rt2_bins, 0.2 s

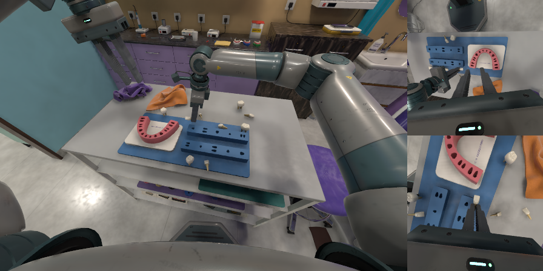R 595 72 75, 1 16 -99, 100 2 2, 6. L 534 249 294, 0 -21 -98, -1 98 -21, 30. Base. Camera 133 6 514, 63 3 -77, 5 -100 0

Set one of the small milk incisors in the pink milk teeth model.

0 97 126 157 169 129 126 254 119 92 104 89 129 131 205 128 128 128
